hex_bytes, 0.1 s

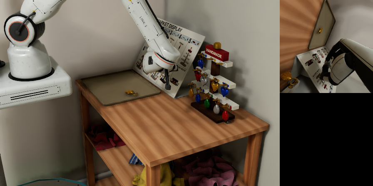R 113 570 1491, 54 40 74, -84 19 50, 9, tips 25 44 155, 25 86 157, 9 63 93, -14 59 83, -31 58 76. Camera 726, -1 42 91, 100 1 0

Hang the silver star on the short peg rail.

8076D37AA8A4757840FFF8008008008008008008008027EA800800800800800800
